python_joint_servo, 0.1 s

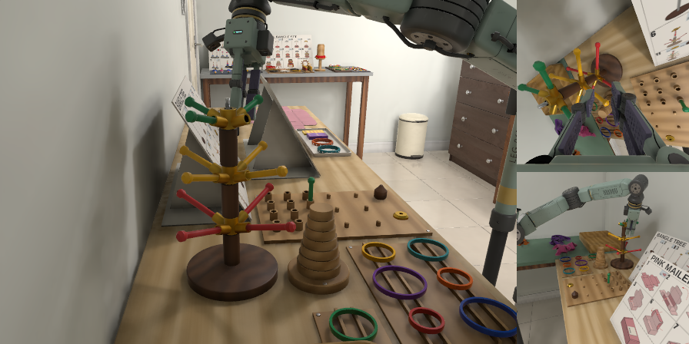R joints 13 115 90 71 90 112 -21, 686 -385 257, 35 30 -89, -76 -47 -45, 28. Torso joints 613. Base. Camera 1105 224 399, -57 -75 -34, -80 60 0
arm.servo_j([0.223, 2.003, 1.579, 1.233, 1.574, 1.960, -0.370])
arm.gripper.move(0.028)
torso.move(0.613)
base.move(0.000, 0.000, 0.000)

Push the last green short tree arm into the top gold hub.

arm.servo_j([0.206, 1.946, 1.537, 1.324, 1.477, 1.970, -0.472])
